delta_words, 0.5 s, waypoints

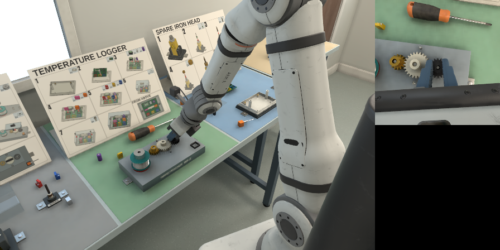R -55 587 720, -46 83 33, 58 -1 81, 17. Camera 644, -1 60 80, 100 1 0

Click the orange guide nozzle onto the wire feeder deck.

R down 1 tipaway 0 open 13
